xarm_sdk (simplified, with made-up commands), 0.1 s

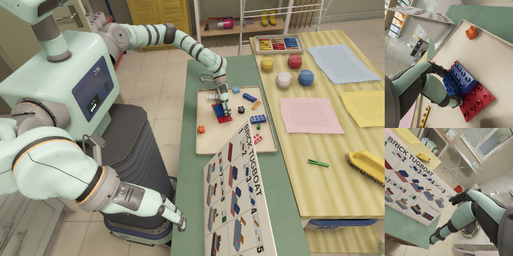R 429 -361 353, -1 0 -100, 100 0 -1, 81, tips 13 -10 103, 18 89 104, 3 90 105. L 475 277 27, 10 1 -99, -42 91 -3, 59, tips 13 -7 104, 19 -79 106, 5 -78 105. Base. Camera 570 -484 748, -23 64 -74, 97 22 -11
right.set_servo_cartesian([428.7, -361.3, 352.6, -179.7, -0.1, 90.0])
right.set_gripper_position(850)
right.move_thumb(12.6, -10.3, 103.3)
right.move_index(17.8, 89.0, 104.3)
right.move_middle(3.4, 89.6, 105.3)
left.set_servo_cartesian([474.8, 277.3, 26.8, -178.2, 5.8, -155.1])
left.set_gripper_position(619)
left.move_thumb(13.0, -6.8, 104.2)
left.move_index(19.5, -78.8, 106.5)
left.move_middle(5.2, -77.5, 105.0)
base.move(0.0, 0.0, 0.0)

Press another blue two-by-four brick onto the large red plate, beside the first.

right.set_servo_cartesian([429.1, -361.3, 352.4, -179.7, -0.1, 90.0])
left.set_servo_cartesian([474.7, 277.2, 29.3, -177.8, 8.5, -155.3])
left.set_gripper_position(458)
left.move_thumb(13.9, -27.1, 101.6)
left.move_index(19.3, -74.0, 107.1)
left.move_middle(5.0, -64.5, 103.8)
base.move(0.0, -0.1, 0.0)
